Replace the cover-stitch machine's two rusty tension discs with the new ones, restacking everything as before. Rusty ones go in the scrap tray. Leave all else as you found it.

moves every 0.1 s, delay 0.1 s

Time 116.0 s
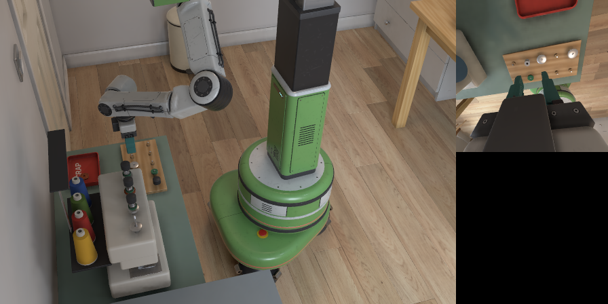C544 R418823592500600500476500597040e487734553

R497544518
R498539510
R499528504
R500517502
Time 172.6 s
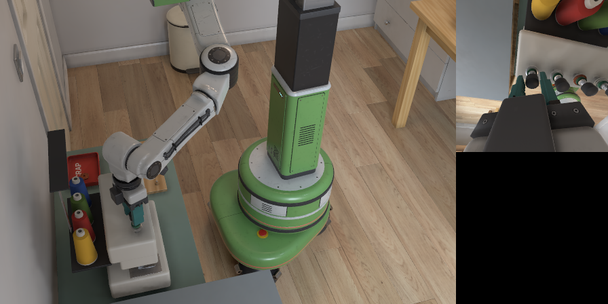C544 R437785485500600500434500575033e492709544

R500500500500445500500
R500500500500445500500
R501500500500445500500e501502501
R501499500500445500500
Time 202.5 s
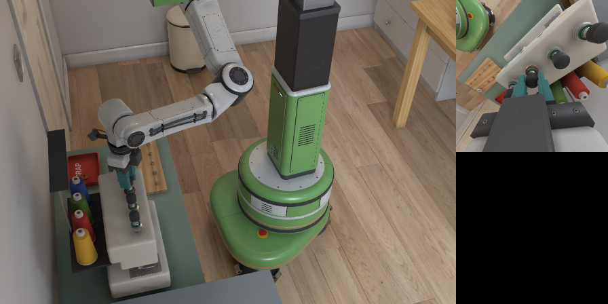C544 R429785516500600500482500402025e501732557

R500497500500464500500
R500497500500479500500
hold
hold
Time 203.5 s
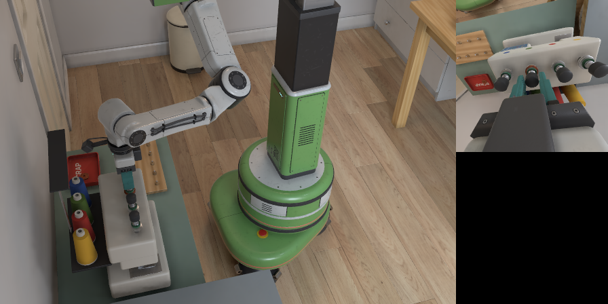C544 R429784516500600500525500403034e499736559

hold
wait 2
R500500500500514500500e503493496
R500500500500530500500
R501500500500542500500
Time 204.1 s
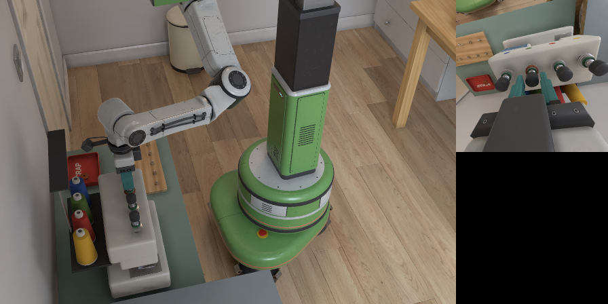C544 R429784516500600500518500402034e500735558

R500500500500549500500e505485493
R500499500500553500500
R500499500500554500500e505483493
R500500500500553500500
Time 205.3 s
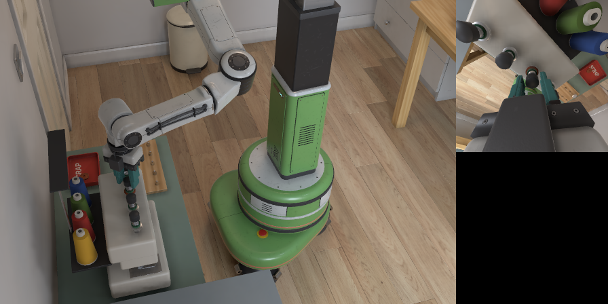C544 R429785516500600500413500549034e503717551

R500500501500554500500
R500500500500553500500e500488496
R500500500500553500500
R501500500500554500500
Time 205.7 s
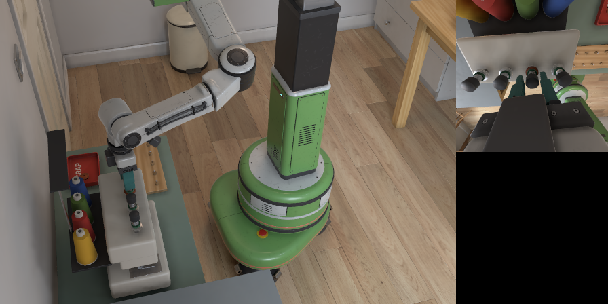C544 R429785516500600500474500597034e503713549

R500499500500554500500e500490497
R500500500500553500500
R500500500500553500500
R500500500500554500500e499491497
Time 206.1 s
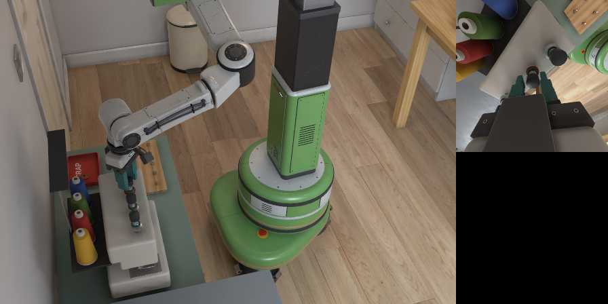C544 R429785516500600500550500587034e503709548

R500500500500554500500
R500500500500553500500
R500500501500553500500e499492498
R500500501500554500500
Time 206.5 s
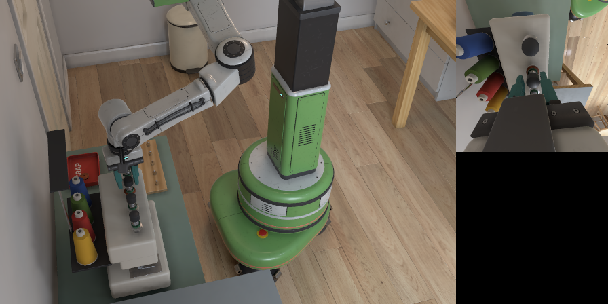C544 R429785516500600500597500526034e503706547

R500499500500553500500
R501500500500546500500
R501500500500536500500e501493499
R500500500500521500500
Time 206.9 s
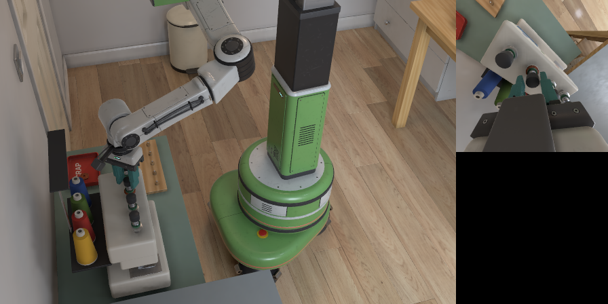C544 R429785516500600500588500453034e502703546

R499499500500508500500
hold
hold
R501500500500500500466
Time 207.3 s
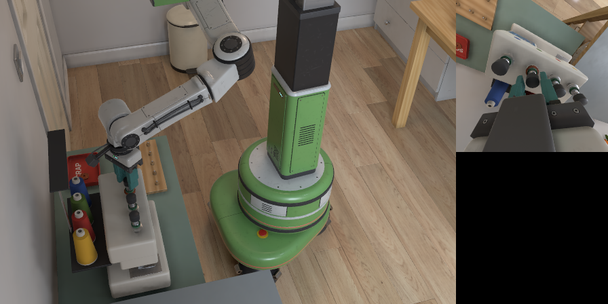C544 R429785516500600500578500437034e502702546

hold
hold
hold
hold
hold
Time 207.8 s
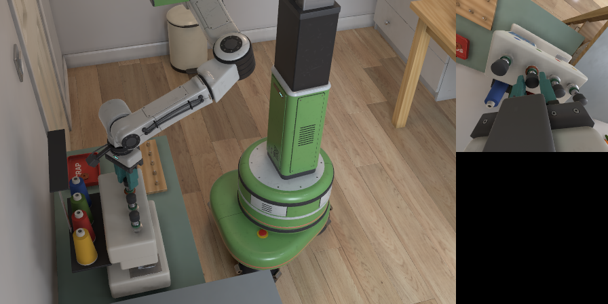C544 R429785516500600500578500437027e502702546

hold
hold
R500499500500485500500
R500499500500470500500
R500499500500458500500
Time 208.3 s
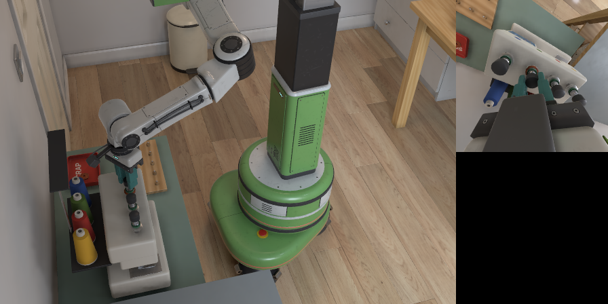C544 R429785516500600500583500444026e502702546

R500499500500451500500e500505501
R500499500500447500500
R500499500500447500500
R500498500500447500500e501506502
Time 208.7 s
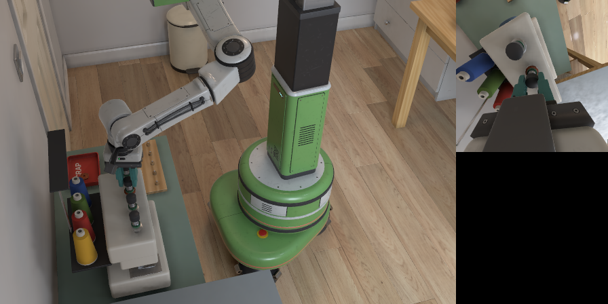C544 R429785516500600500600500508026e503705547

R500498500500446500500
R500498500500446500500e501506502
R500498500500446500500
R500498500500447500500e501506502
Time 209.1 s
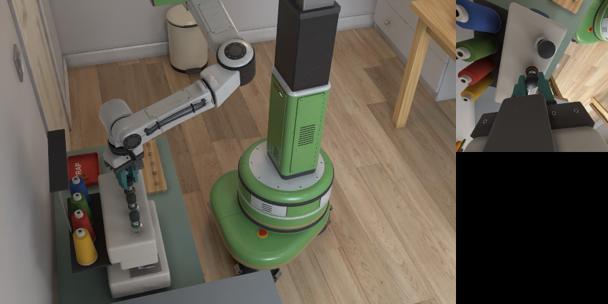C544 R429785516500600500564500577026e503708548

R500498500500447500500
R500498500500446500500
R500498500500446500500e500507502
R500497500500446500500
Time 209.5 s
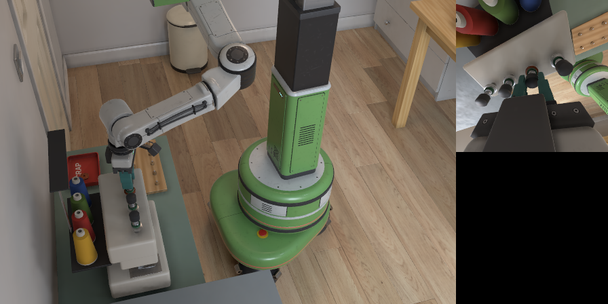C544 R429785516500600500491500600026e504712549

R500497500500447500500
R500497500500447500500
R500497500500446500500e499508503
R500497500500446500500
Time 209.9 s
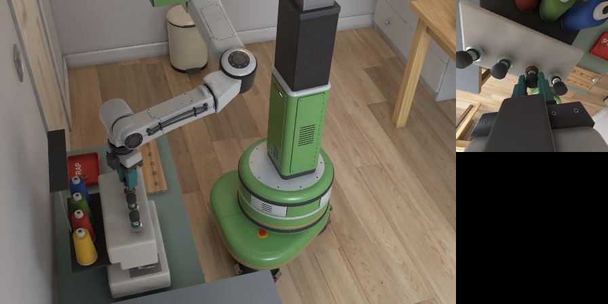C544 R429785516500600500424500564026e504717551

R500497500500447499500
R500497500500447499500e498510503
R500497500500446500500
R500496500500446500500
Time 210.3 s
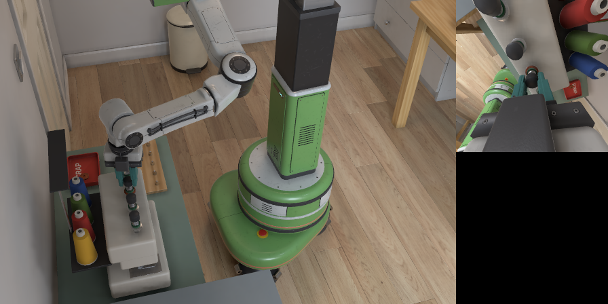C544 R429785516500600500400500491026e504721552

R500496500500446500500e497511504
R500496500500447500500e497510504
R500496500500447500500e496511504
R500496500500446500500e495513505
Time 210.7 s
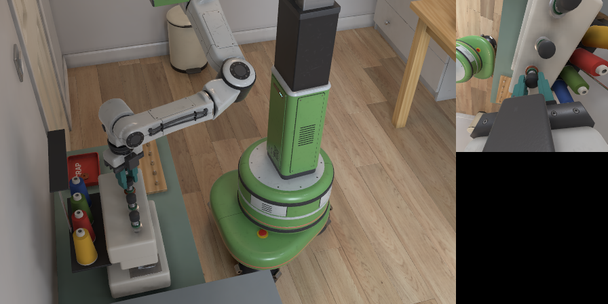C544 R429785516500600500436500423026e502727555

R500496500500447500500e495513506
R500496500500454500500e495512505
R500496500500464500500e496509504
R500496500500479500500
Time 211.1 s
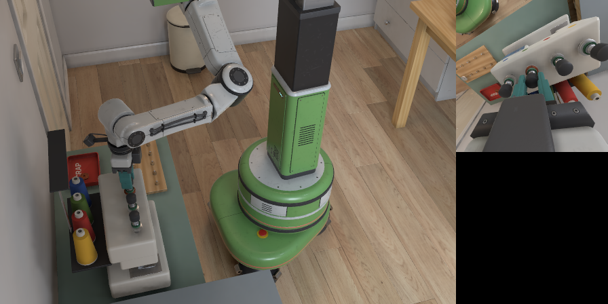C544 R429785516500600500505500400026e501733557

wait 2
R500496500500500500500
R500496500500500500510
R500496500500500500508
hold
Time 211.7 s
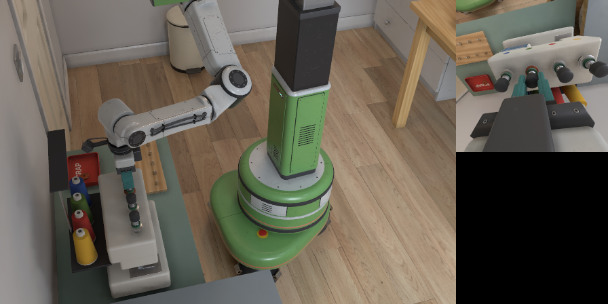C544 R429785516500600500524500403026e500735558

hold
hold
hold
hold
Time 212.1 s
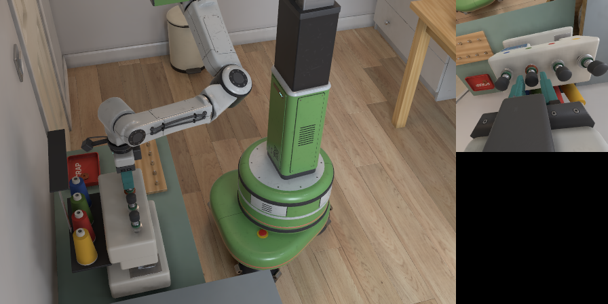C544 R429784516500600500524500403034e500734558

hold
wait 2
R500500501500514500500
R500500500500530500500
R500499500500542500500e505486493
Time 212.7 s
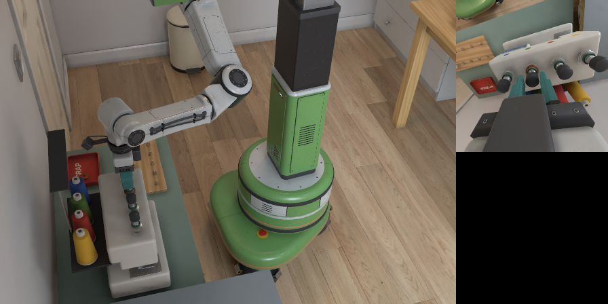C544 R429784516500600500510500401034e500734558

R501499500500549500500
R501500500500553500500
R500500500500554500500e504484493
R500499500500554500500
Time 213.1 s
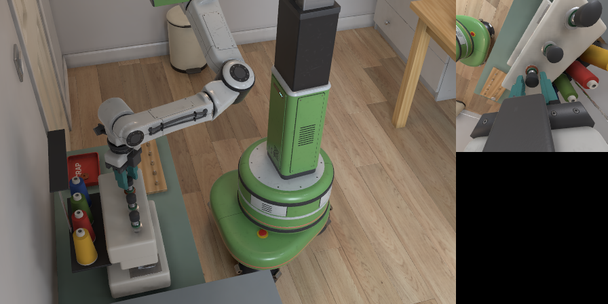C544 R429784516500600500442500419034e502728555

R500499500500553500500
R500500501500553500500e503485495
R500500500500554500500
R500500500500554500500
